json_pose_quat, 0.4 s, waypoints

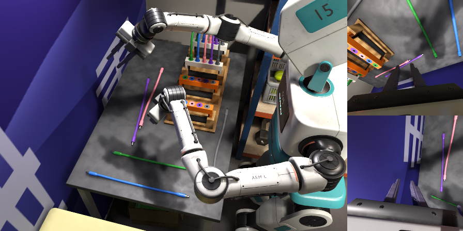R 745 -128 343, 64 -6 -77, -75 15 -64, 36. L 571 -25 172, 31 -36 -88, 55 83 -14, 36. Base. Camera 380 738 1120, 10 -63 -77, -99 -16 0
{"right": {"position": [0.745, -0.128, 0.343], "rotation": [0.240, -0.605, 0.720, -0.243], "gripper": 0.036}, "left": {"position": [0.571, -0.025, 0.172], "rotation": [0.206, 0.264, 0.933, -0.132], "gripper": 0.036}, "base": [0.000, 0.000, 0.000]}

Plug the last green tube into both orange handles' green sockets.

{"right": {"position": [0.745, -0.129, 0.344], "rotation": [0.241, -0.604, 0.720, -0.243]}, "left": {"position": [0.571, -0.026, 0.172], "rotation": [0.205, 0.268, 0.932, -0.133]}, "base": [-0.023, -0.003, 0.212]}
